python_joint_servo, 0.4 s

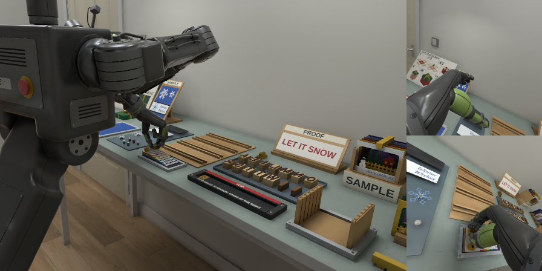R joints 100 4 -121 118 -112 93 -25, 371 -40 864, 0 -1 -100, 78 -62 1, 7, tips 15 35 124, 25 57 125, 6 57 125, -10 40 62, -21 39 56. L joints 43 29 -8 134 35 -88 79, 495 152 1175, 51 -69 -51, -86 -43 -26, 96, tips 15 12 123, 21 -106 124, 4 -106 125, -13 -107 122, -28 -104 102. Torso joints 408. Base. Camera -461 -714 1229, 83 48 -30, 51 -86 4
right.servo_j([1.743, 0.073, -2.105, 2.057, -1.960, 1.620, -0.436])
right.gripper.move(0.007)
right.move_thumb(0.015, 0.035, 0.124)
right.move_index(0.025, 0.057, 0.125)
right.move_middle(0.006, 0.057, 0.125)
right.move_ring(-0.010, 0.040, 0.062)
right.move_little(-0.021, 0.039, 0.056)
left.servo_j([0.747, 0.506, -0.146, 2.347, 0.604, -1.540, 1.383])
left.gripper.move(0.096)
left.move_thumb(0.015, 0.012, 0.123)
left.move_index(0.021, -0.106, 0.124)
left.move_middle(0.004, -0.106, 0.125)
left.move_ring(-0.013, -0.107, 0.122)
left.move_little(-0.028, -0.104, 0.102)
torso.move(0.408)
base.move(0.000, 0.000, 0.000)

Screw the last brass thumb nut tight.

right.servo_j([1.633, 0.017, -1.988, 1.757, -1.612, 1.800, -0.040])
right.gripper.move(0.000)
right.move_thumb(0.017, 0.048, 0.120)
right.move_index(0.023, 0.051, 0.123)
right.move_middle(0.006, 0.051, 0.122)
right.move_ring(-0.010, 0.040, 0.059)
right.move_little(-0.021, 0.040, 0.053)
